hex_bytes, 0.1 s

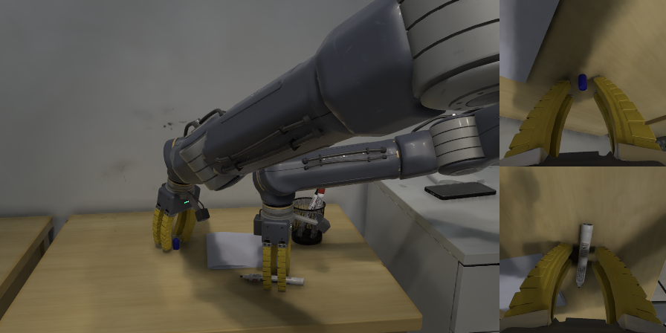R 56 529 907, 0 100 0, -18 0 -98, 37. L -195 518 1082, -20 97 17, -65 0 -76, 37. Camera 1275, 0 29 96, 100 0 0

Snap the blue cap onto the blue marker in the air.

8007FF800800800800C098057FC7FF800800800FF5
